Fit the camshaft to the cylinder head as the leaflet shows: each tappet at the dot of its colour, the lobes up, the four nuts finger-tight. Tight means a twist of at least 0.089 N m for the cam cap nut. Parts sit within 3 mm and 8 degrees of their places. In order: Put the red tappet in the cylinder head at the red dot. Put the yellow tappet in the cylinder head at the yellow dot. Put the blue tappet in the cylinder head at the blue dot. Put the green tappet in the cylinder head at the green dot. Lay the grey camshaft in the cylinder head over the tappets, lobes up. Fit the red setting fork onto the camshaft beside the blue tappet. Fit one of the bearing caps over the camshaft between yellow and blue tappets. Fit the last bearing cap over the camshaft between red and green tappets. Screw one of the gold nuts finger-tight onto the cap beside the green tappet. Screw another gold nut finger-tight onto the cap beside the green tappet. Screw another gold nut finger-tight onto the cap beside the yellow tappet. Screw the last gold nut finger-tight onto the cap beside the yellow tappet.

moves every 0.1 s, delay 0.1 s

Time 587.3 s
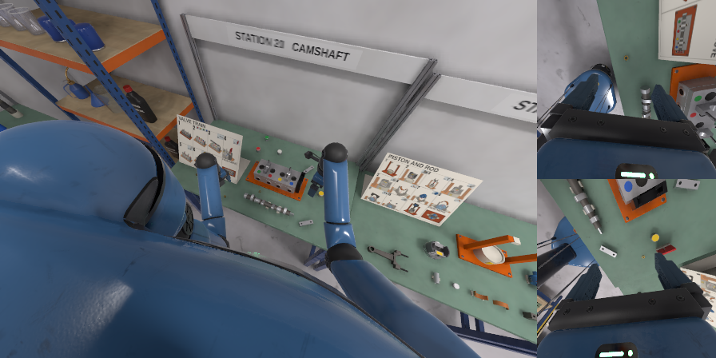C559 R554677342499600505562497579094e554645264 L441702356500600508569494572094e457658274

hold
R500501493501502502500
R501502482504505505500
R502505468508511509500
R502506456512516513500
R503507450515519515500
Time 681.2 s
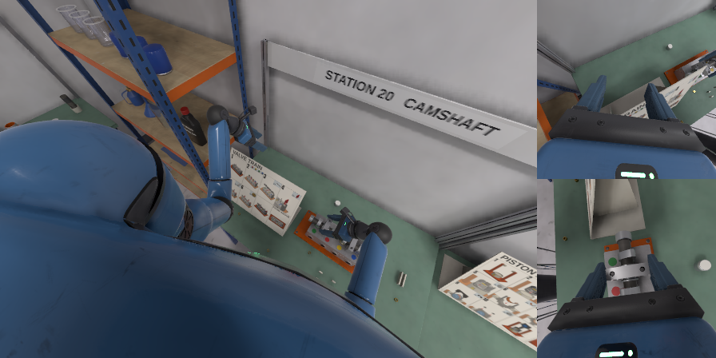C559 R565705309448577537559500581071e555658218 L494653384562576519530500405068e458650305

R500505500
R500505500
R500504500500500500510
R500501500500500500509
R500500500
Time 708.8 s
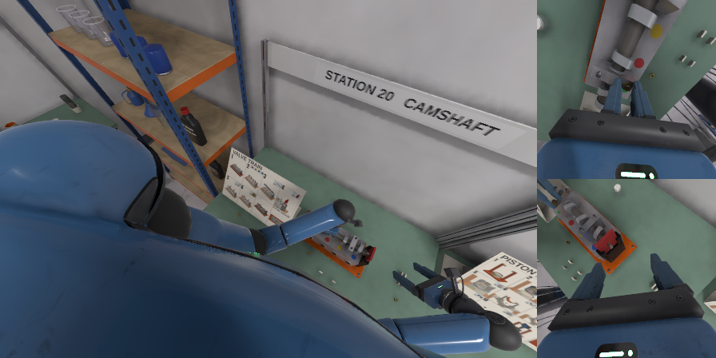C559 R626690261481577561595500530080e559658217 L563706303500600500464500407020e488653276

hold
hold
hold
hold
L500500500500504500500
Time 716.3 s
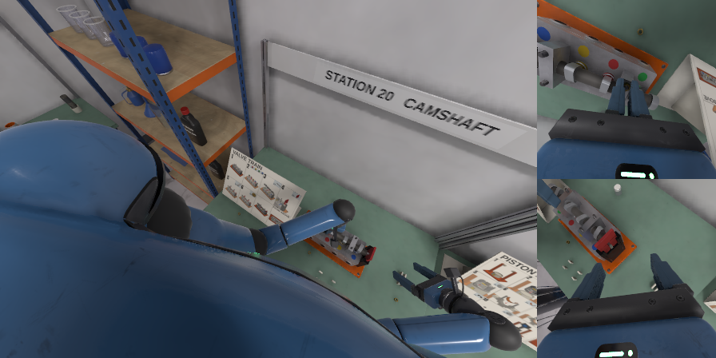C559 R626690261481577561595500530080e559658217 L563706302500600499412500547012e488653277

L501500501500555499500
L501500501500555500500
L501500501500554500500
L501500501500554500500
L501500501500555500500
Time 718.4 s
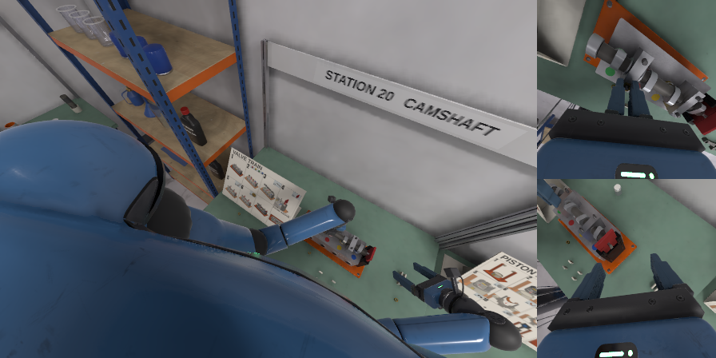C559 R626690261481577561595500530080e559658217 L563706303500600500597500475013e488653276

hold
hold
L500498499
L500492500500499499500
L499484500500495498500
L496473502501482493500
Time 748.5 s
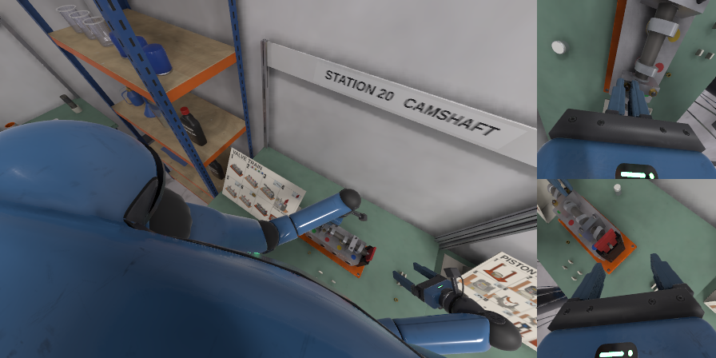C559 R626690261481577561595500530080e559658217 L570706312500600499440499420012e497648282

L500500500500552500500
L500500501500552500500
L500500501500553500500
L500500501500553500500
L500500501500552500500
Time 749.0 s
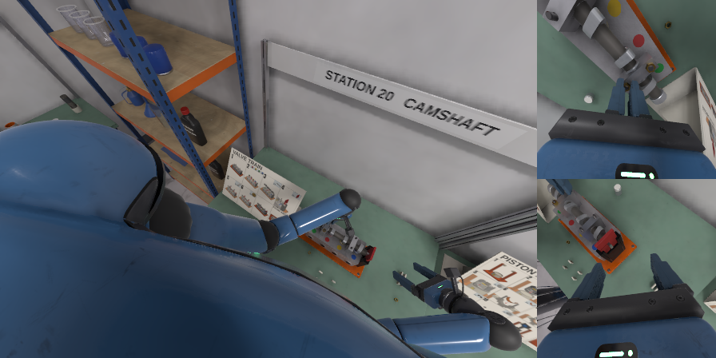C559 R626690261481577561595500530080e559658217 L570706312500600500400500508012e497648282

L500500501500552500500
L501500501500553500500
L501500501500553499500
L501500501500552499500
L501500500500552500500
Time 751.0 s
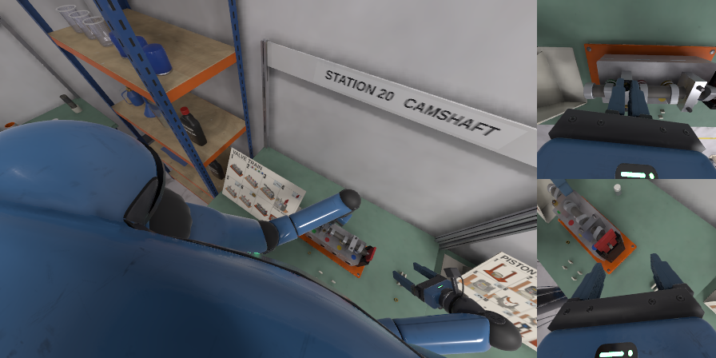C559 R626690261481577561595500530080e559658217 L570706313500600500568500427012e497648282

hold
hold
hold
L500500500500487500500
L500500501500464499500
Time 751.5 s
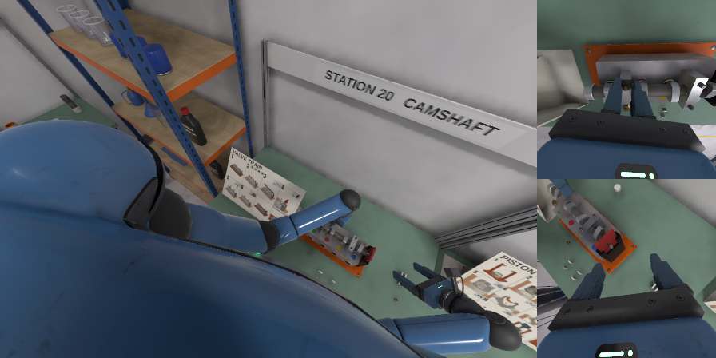C559 R626690261481577561595500530080e559658217 L570706312500600500569500428020e497648282

L500499501500448499500
L499499500500444500500
L500499500499443500500
L500500500499443500500
L500500500500443500500
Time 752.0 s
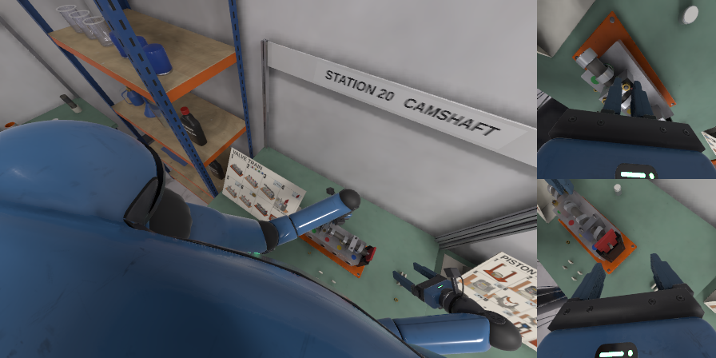C559 R626690261481577561595500530080e559658217 L571706313501600500598500518020e496648282

L500499500500443500500
L500499500500443500500
L499500500500443500500
L499500499499443500500
L500500499499443500500
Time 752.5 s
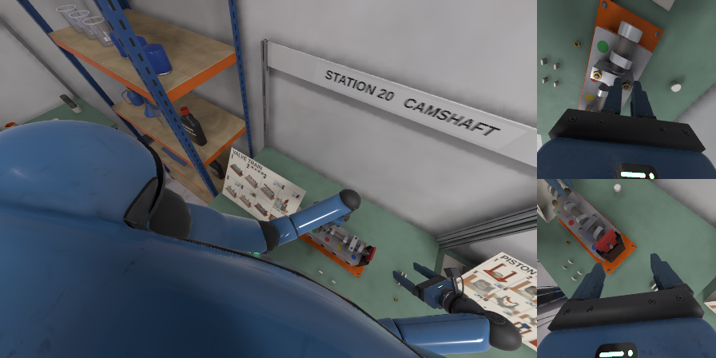C559 R626690261481577561595500530080e559658217 L570706313500600500529500596020e496648282

L500499500500443500500
L500499500500443500500
L500500500500443500500
L500500500499443500500
L500500500499443500500
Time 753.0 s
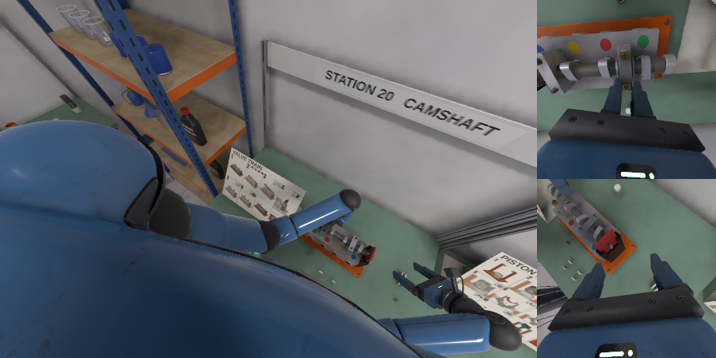C559 R626690261481577561595500530080e559658217 L570706312500600500428500570020e497648282

L500500500500443500500
L500500500500443500500
L500499500500443500500
L500499500500444500500
L500500500500443500500
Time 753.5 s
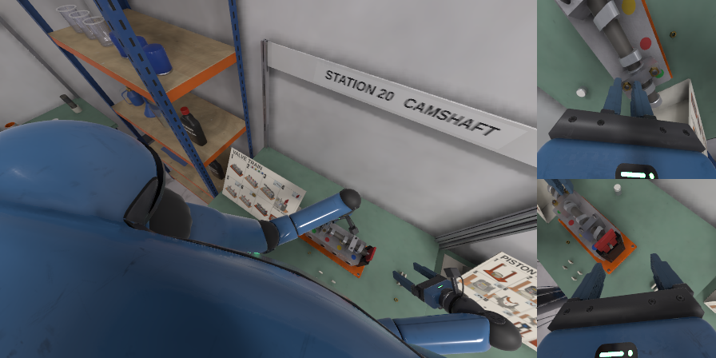C559 R626690261481577561595500530080e559658217 L571706313500600500405500469020e497648282

L499500500500443500500
L499500500500443500500
L500500500500456500480
L500500500500479500500
hold
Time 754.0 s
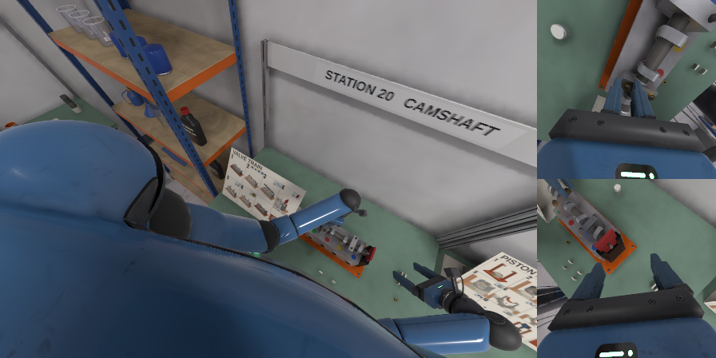C559 R626690261481577561595500530080e559658217 L570706313500600500469500405020e497648282

hold
L500499500
hold
L500499500500513499500
L500499500500535499500
L500499500500550500500
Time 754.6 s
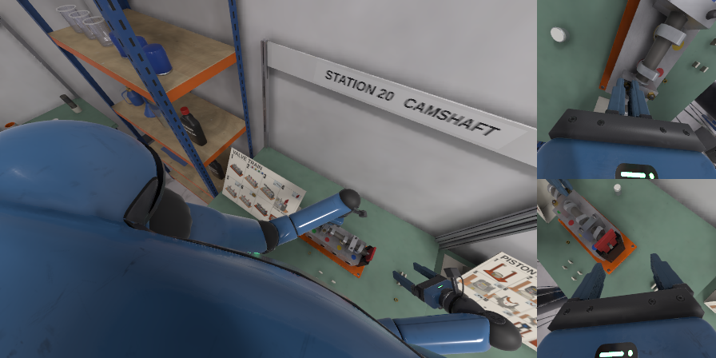C559 R626690261481577561595500530080e559658217 L570706312500600500456500410012e496648282

L500499500500554500500
L500500500500555500500
L500500500501555500500
L500500500501555500500
L500500500500555500500
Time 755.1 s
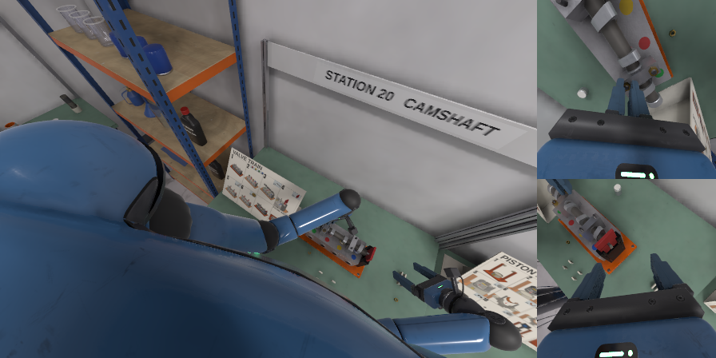C559 R626690261481577561595500530080e559658217 L570706312500600500400500492012e497648282

L500500500500555500500
L500500500500554500500
L500500500500554500500
L500500500500555500500
L500500500500555500500
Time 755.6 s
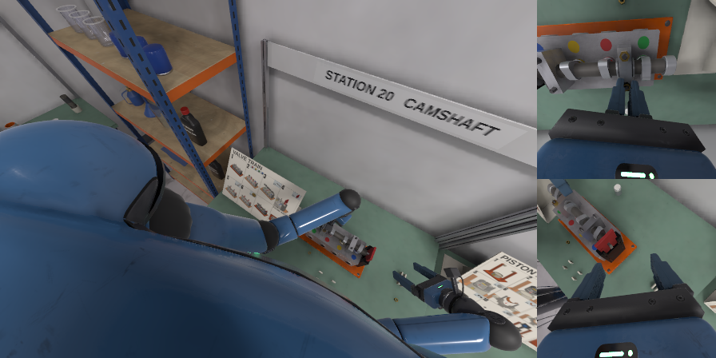C559 R626690261481577561595500530080e559658217 L570706312500600500444500583012e497648282

L500500500500554500500
L501500500500555500500
L501500500500555500500
L501500500500555500500
L501500500500555499500
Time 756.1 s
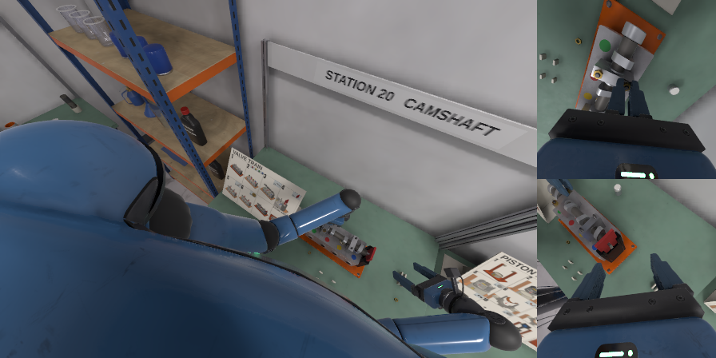C559 R626690261481577561595500530080e559658217 L570706313499600500543500590012e497648282

L501500500500555499500
L500500500500555500500
L500500500501548500500
L500500500500538499500
L500500500500532500500
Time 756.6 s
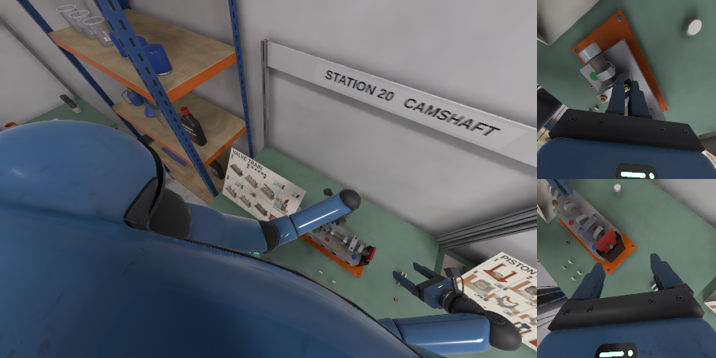C559 R626690261481577561595500530080e559658217 L570706313500600500599500515012e497648282

L500500500500530500500
L500500500500523500500
L500500500500511500500
hold
hold
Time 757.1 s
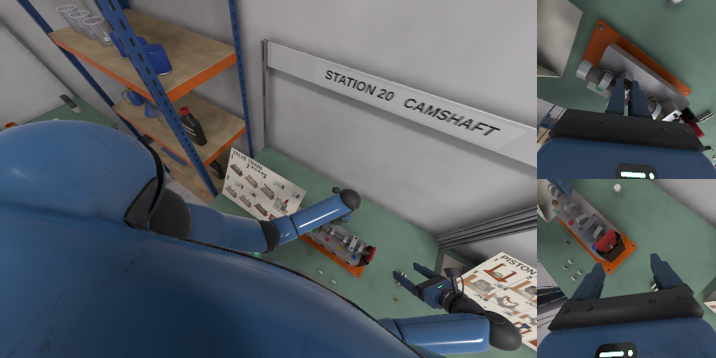C559 R626690261481577561595500530080e559658217 L570706313500600500598500479013e497648282

L500500500500501500510
L500500500500501500508
hold
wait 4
L500499499
L500495499500498499500
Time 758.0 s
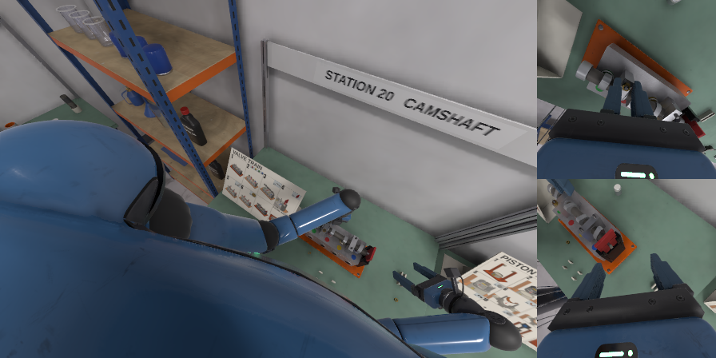C559 R626690261481577561595500530080e559658217 L570706313500600500598500478021e497648282

L500489500501494499500
L497481500503483499500
L493474498505467498500
L487478494505456497500
L480488490505452497500
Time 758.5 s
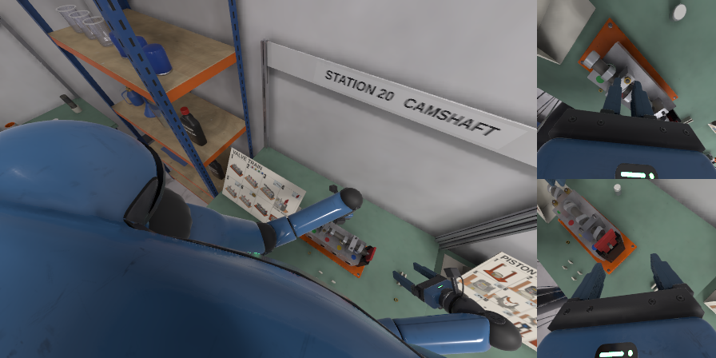C559 R626690261481577561595500530080e559658217 L569698312502600505600498506021e494650280

L475499489504451499500
L474506490503450500500
L475510491501449500500
L477511491500449501500
L477511491498450502500
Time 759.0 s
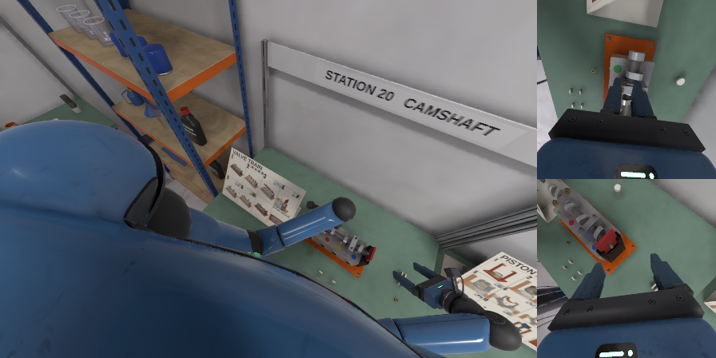C559 R626690261481577561595500530080e559658217 L557697307496599511554492584021e484654275

L478511491496451502500
L478510491495451502500
L478509492494451502500
R493501502500498499460 L479508492492452502500
R483503505498493498460 L480507493491453501500
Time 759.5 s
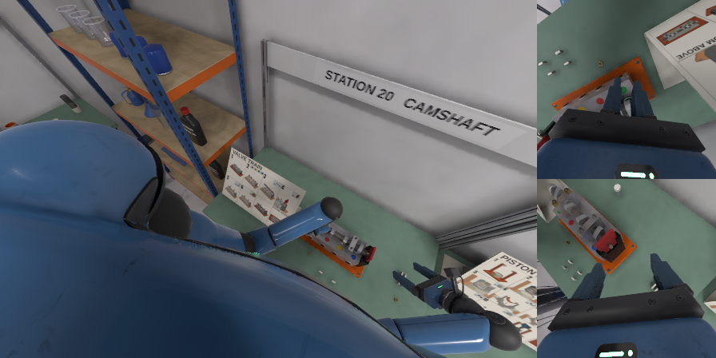C559 R626690261481577561595500530080e559658217 L544703302488599496463500593021e478656274

R470505509497485496460 L480505494490453501500
R457507512496478493500 L480503495489454500500
R448509515494472490460 L481501496489455500500
R444510515494467487464 L481499496488455499500
R443510515494464486500 L482497498488455498500
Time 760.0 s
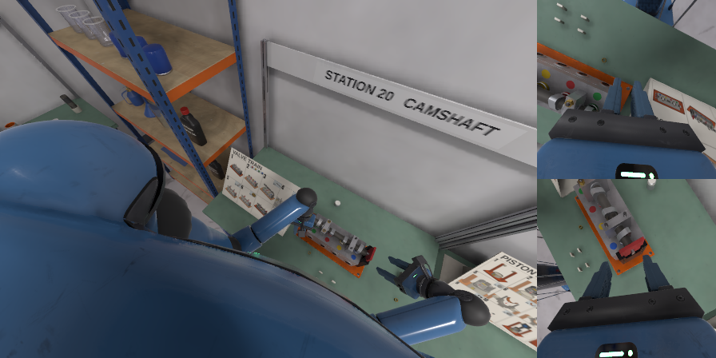C559 R607693267472583547580493560049e549658215 L533706299502596470405511529021e466658272

R444510515495462485500 L483495499489456498500
R447510515496462486500 L484494500490457498500
R450510514496464487500 L485493502490459498500
R452511514497465487500 L486492503491461497500
R453516515497465487500 L486491505492461496500
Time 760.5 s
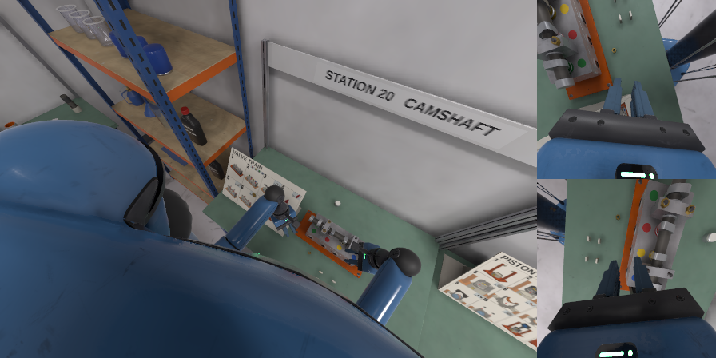C559 R578699276474595517519487597027e544657204 L524703299535587466417512446021e452658259

R455522515497465487500 L485490506493459496500
R459530514498466488500 L483489507493458496500
R466537512499468490500 L482488508494458496500
R477542509500472492500 L481488510496458496500
R487543506501477493500 L480488511497457496500
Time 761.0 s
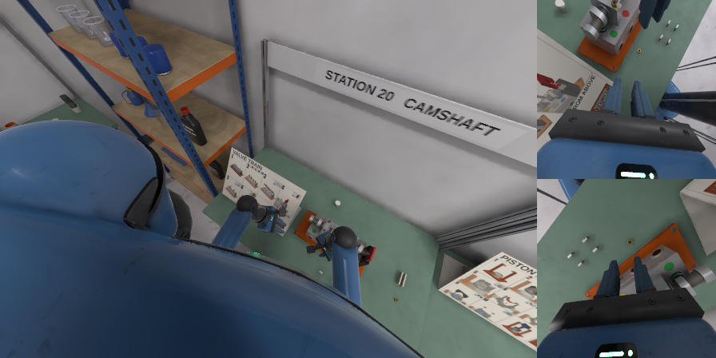C559 R554714283493600501453496588027e553657203 L515697303559581493481505402021e442652237

R494535503501485496500 L478488512498457496500
R498524501500493498500 L476488513499459497500
R500512501500497500500 L477490514500464498500
R500504501 L480493514501470498500
L488496509501483499500
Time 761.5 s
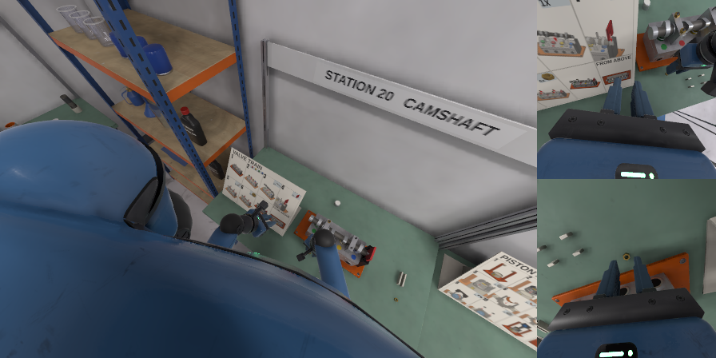C559 R551730285500600500433500574027e554658206 L503691310553577535555500417021e431641220

L496499503
hold
hold
hold
hold
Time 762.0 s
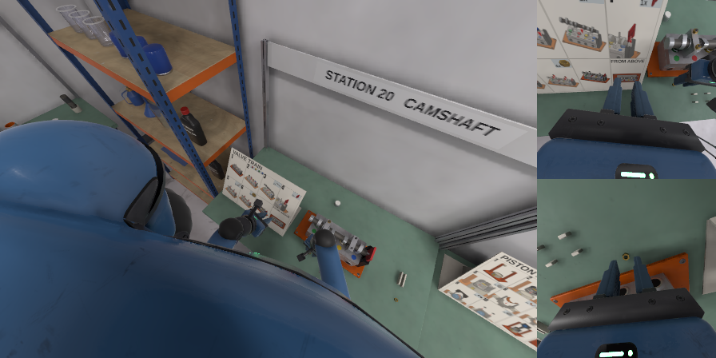C559 R551730285500600500433500574027e554658206 L500690312548576543567500426021e427639220

R500501500
R500510499500498500500
R500518499501497500500
R500519499
R500516500500499499500
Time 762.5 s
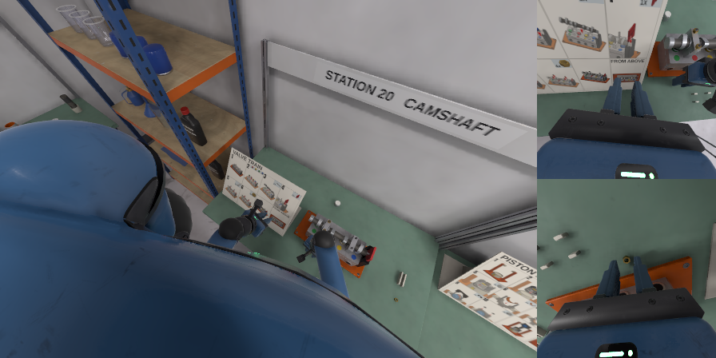C559 R551734284500600500431500572027e554658206 L500690312548576543567500426021e427639220

R500509500
hold
hold
R500500500500500500473
R500500500
hold
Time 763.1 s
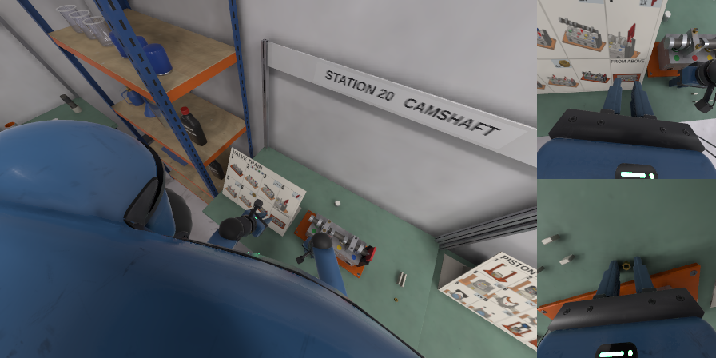C559 R551739284501600500430500572027e554658207 L500690312548576543567500426021e427639220

hold
hold
hold
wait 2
R500491500501495501500
R500482500503488501500
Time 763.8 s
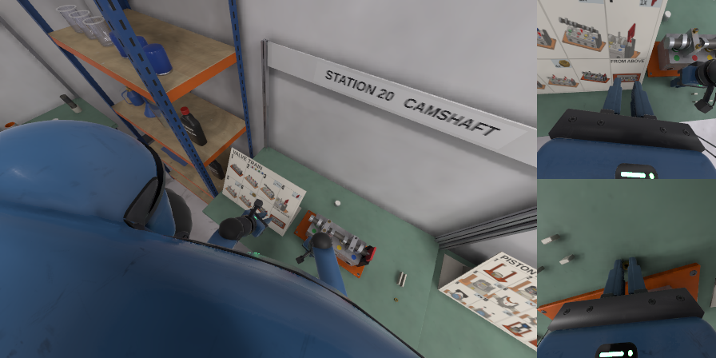C559 R551739284501600500430500572012e554658207 L500690312548576543567500426021e427639220

R502474501506474499500
R504469502508461497500
R506468502509455496500
R508470502508453494500
R511472502507453492500
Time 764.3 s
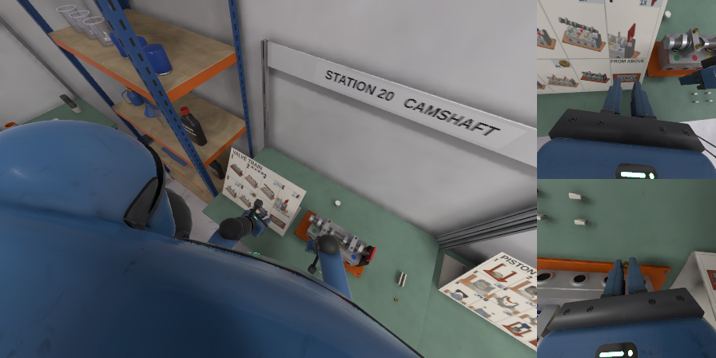C559 R552724285500599512403497523012e554656199 L500690312548576543567500426021e427639220

R514474502506453490500
R517477502504452489500
R519480500502452488500
R521482500499452487500
R524484500497452487500
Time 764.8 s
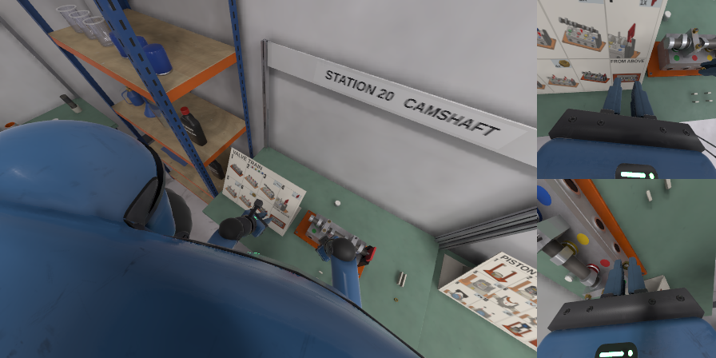C559 R560710286501597522423515438012e551655193 L500690312548576543567500426021e427639220

R526487499495452488500
R527490499493453490500
R528491499491453492500
R529492498489453494500
R531493497489453496500
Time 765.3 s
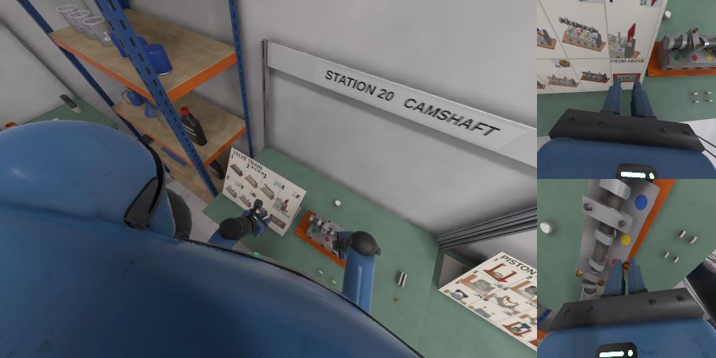C559 R575704285503599514505514401012e549657201 L500690312548576543567500426021e427639220

R531494497490456499500
R524499498493468500500
R516504499496482501500
R507504499498492500500
hold
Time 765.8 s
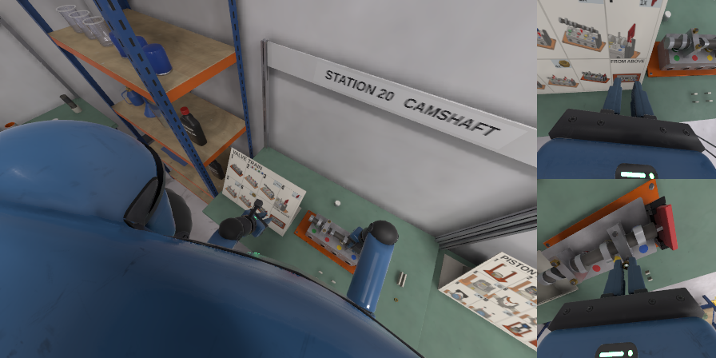C559 R589702284500600500566501425012e552658214 L500690312548577543567500426021e427639220

R499500500
hold
hold
hold
hold
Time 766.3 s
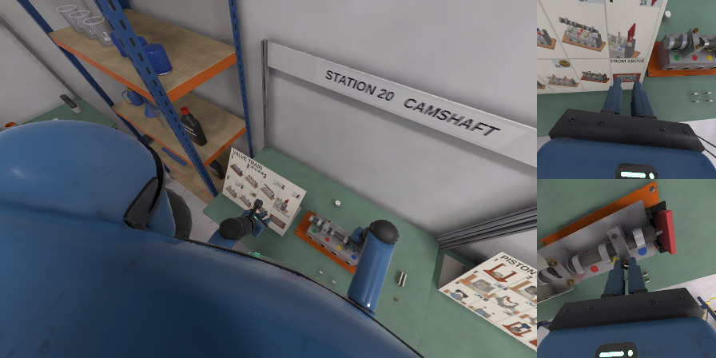C559 R589703284500600500567500426012e553658214 L500690312548576543567500426021e427639220

hold
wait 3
R500501499
R499503499
R499504499
R500503500
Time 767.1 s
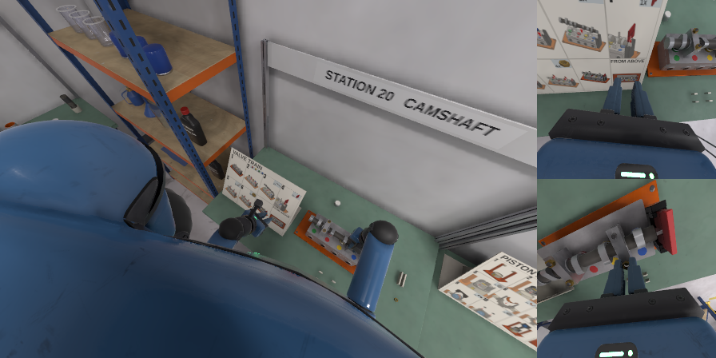C559 R589704283500600500567500426012e553658214 L500690312548576543567500426021e427639220

R500503500
R500503500
hold
hold
R500501500500524500500
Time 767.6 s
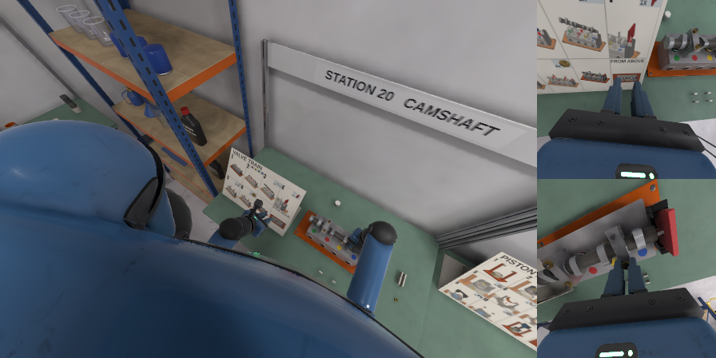C559 R589705284500600500567500426012e552658213 L500690312548576543567500426021e427639220

R500501501500547500500
R500501501500556500500
R500501501500557500500
R501501501500556500500
R501501501500557500500
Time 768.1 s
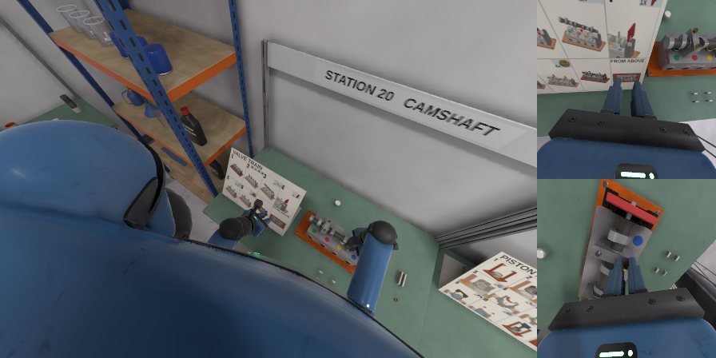C559 R589705284500600500485500401012e553658214 L500690312548576543567500426021e428639220

R501501501500557500500
R501501500500557500500
R501501500500557500500
R501501500500557500500
R501501500500556500500
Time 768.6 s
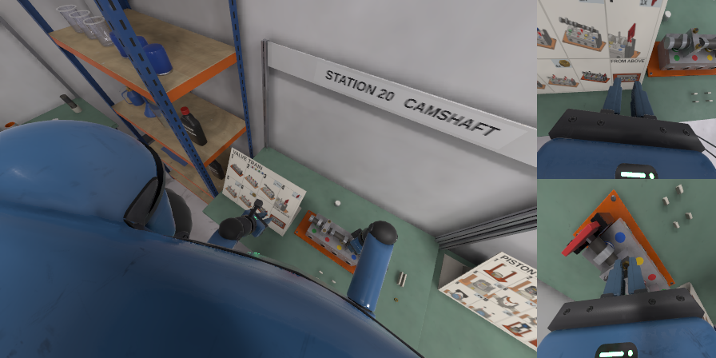C559 R589705284499600500406499466012e553658214 L500690312548576543567500426021e428639220

R501501500500556500500
R501501500500557500500
R501501500500557500500
R501501499500557500500
R501501499500556500500
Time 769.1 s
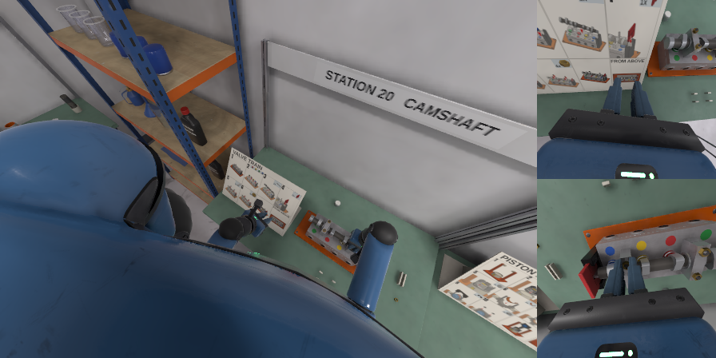C559 R589705284499600500425499566012e553658214 L500690312548576543567500426021e428639220

R501501499500556500500
R501501499500557500500
R500501499500557500500
R500501499500557500500
R500501499500556500500
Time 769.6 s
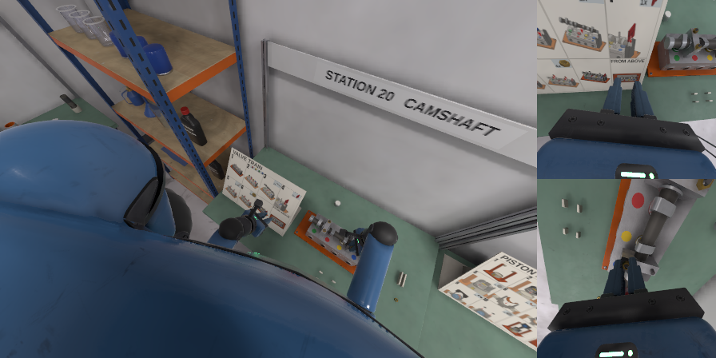C559 R589705283500600501523499597012e553658213 L500690312548576543567500426021e428639220

R500501499500556500500
R500501499500556500500
R500501500500556500500
R500501500500556500500
R500501500500552500510
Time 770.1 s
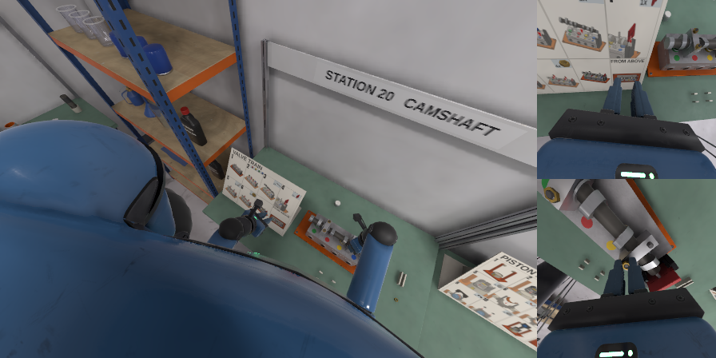C559 R589705283500600500596500526012e552658213 L500690312548576543567500426021e428639220

R500501500500533500508
hold
hold
hold
R500500500
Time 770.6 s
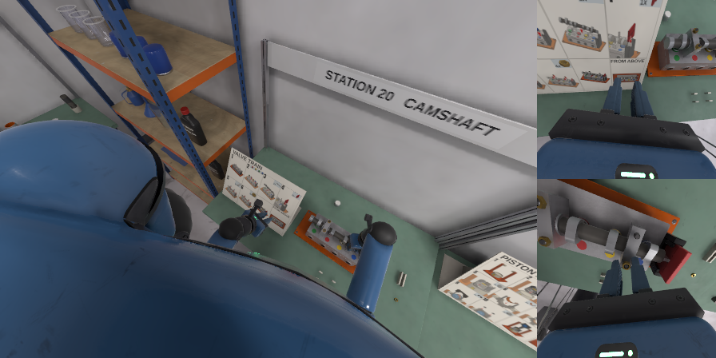C559 R589705283500600500599500487020e552658213 L500690312548576543567500426021e427639220

R500499500500496500500
R500499500500476500500
R500499500500454500500
R500499500500445500500
R500500500500444500500
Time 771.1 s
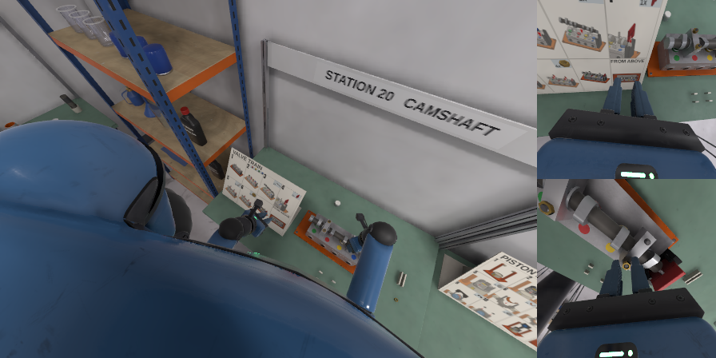C559 R589705283500600500594500533020e552658213 L500690312548576543567500426021e427639220

R500500501500443500500
R500499501500443500500
R500499500500443500500
R500499500500443500500
R500500500500443500500
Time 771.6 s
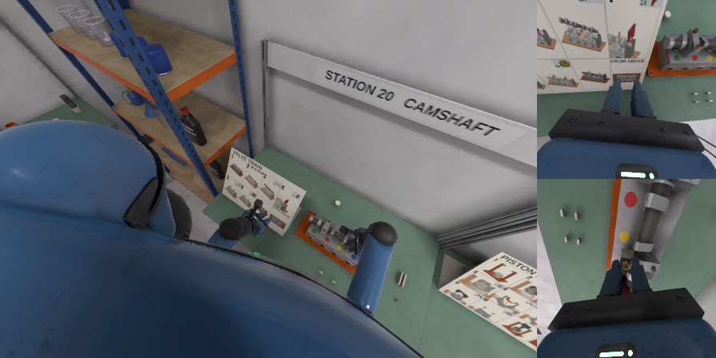C559 R589705283500600501514499599020e552658213 L500690312548576543567500426021e427639220

R500500500500443500500
R500500500500443500500
R500500500500443500500
R500500500500443499500
R500500500500443499500
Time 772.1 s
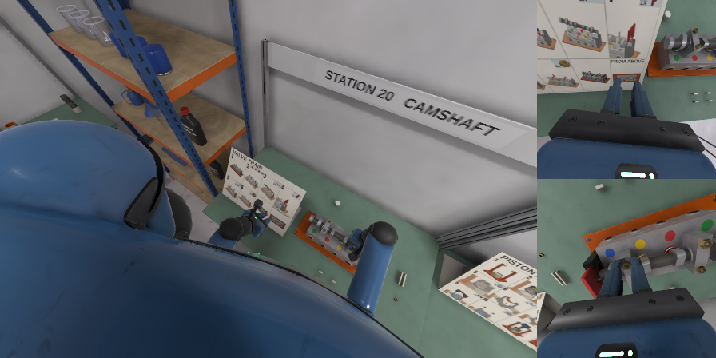C559 R589705284499600501419499558020e552658213 L500690312548576543567500426021e427639220

R500499500499443500500
R500499500499443500500
R500500500500443500500
R500500499500443500500
R500500499500443500500
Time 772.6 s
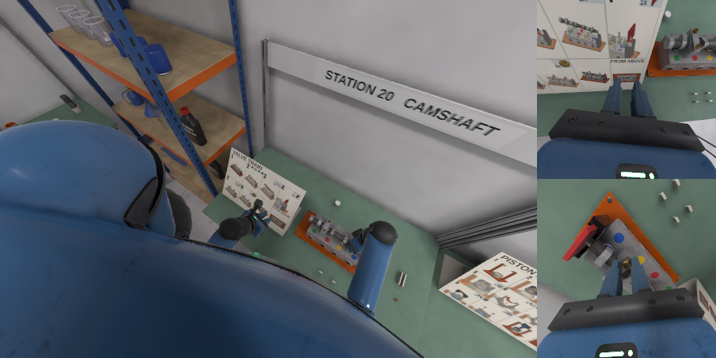C559 R589705284500600500411500454020e553658214 L500690312548576543567500426021e427639220

R500500500500443500500
R500500500500443500500
R500500500500444500500
R500500500500444500500
R500500500500447500480
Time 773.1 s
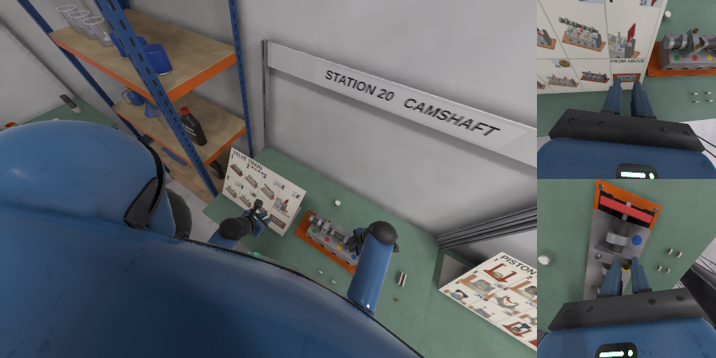C559 R589705284500600500499500400020e553658214 L500690312548576543567500426021e427639220

R500500500500467500500
R500499500500488500500
hold
R500500500
hold
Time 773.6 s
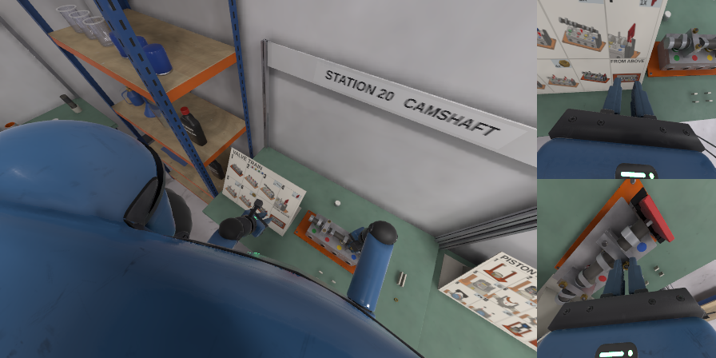C559 R589705284500600500539500408013e553658214 L500690312548576543567500426021e427639220

R500500500500505500500
R500500500500525500500
R500500500500546500500
R500500500500555500500
R500500500500556500500
